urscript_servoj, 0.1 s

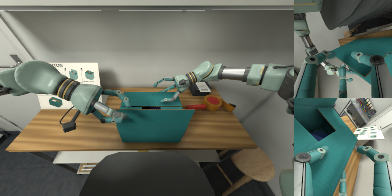R joints 100 41 -116 88 -27 57 147, 521 -69 994, -10 88 -47, 94 24 25, 85, tips 0 -49 147, 42 24 146, -47 27 147. L joints 99 64 -86 136 -64 51 148, 316 77 1087, -9 -84 -54, -21 54 -81, 47, tips 0 33 146, 27 -15 146, -27 -16 146. Torso joints 329. Base. Head 0 45. Camera 106 0 1367, 71 0 -71, 0 -100 0
servoj([1.7472, 0.7197, -2.0268, 1.5376, -0.4780, 0.9973, 2.5612]) # right
rq_move(103) # right
set_thumb([0.000, -0.049, 0.147]) # right
set_index([0.042, 0.024, 0.146]) # right
set_middle([-0.047, 0.027, 0.147]) # right
servoj([1.7223, 1.1114, -1.5032, 2.3784, -1.1097, 0.8857, 2.5754]) # left
rq_move(170) # left
set_thumb([0.000, 0.033, 0.146]) # left
set_index([0.027, -0.015, 0.146]) # left
set_middle([-0.027, -0.016, 0.146]) # left
set_torso([0.329])
set_base([0.000, 0.000, 0.0000])
set_head([0.0001, 0.7796])

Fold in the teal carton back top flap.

servoj([1.7390, 0.7214, -2.0252, 1.5420, -0.4785, 0.9827, 2.5559]) # right
rq_move(110) # right
set_thumb([0.000, -0.046, 0.147]) # right
set_index([0.041, 0.024, 0.146]) # right
set_middle([-0.048, 0.020, 0.147]) # right
servoj([1.7712, 0.8966, -1.5654, 2.3898, -1.2723, 0.7016, 2.9020]) # left
rq_move(165) # left
set_thumb([0.000, 0.034, 0.147]) # left
set_index([0.029, -0.016, 0.147]) # left
set_middle([-0.029, -0.017, 0.146]) # left
set_base([0.000, 0.000, 0.0002])
set_head([-0.0024, 0.7803])
